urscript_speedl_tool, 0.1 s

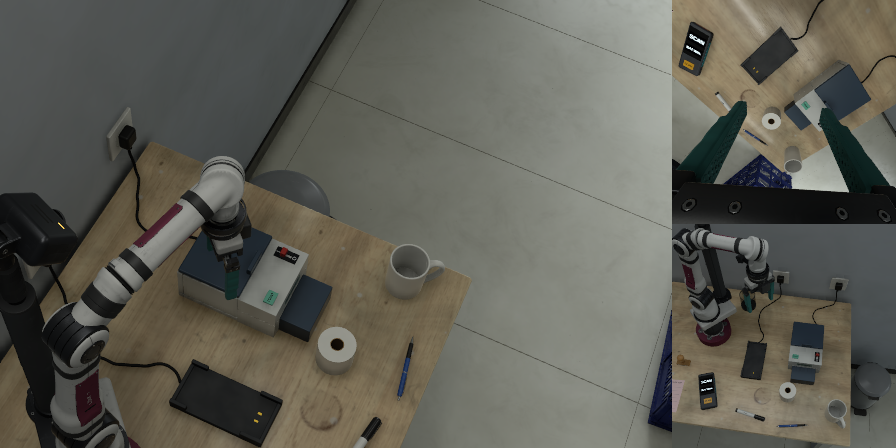R -40 1469 803, 0 100 0, -36 0 93, 80. Camera 2789, 8 85 52, 100 -9 0

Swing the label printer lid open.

speedl(in_tool([0.001, 0.001, 0.000, 0.00, 0.01, 0.00]), a=5)
rq_move(0)
